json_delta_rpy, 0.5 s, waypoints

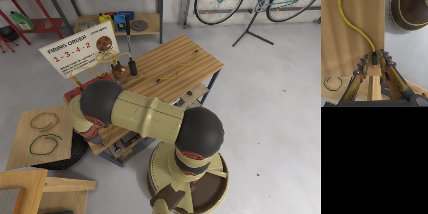R 451 289 33, 0 3 -100, -100 0 0, 26. Base. Camera 28 155 957, 37 -30 -88, -62 -79 0

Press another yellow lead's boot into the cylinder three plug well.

{"arm": {"position": {"x": -0.1, "y": -0.5, "z": -11.3}, "rotation": {"roll": 0.0, "pitch": -0.2, "yaw": 0.0}, "grip": 0.00}, "base": {"forward": -0.1, "left": 0.1, "turn_left": 0.0}}
